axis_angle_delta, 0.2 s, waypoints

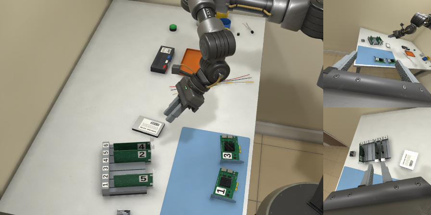R 539 -414 192, 62 -24 -75, -49 -86 -14, 22. L 487 103 318, 33 -88 -35, -91 -39 13, 110. Camera 1195 283 1178, -47 -53 -71, -75 66 1

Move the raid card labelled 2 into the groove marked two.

right position: 2.2 0.9 -4.7; rotation: -0.15 0.60 -0.79 5.7
left position: 0.0 0.0 0.0; rotation: -0.17 0.87 -0.46 0.1
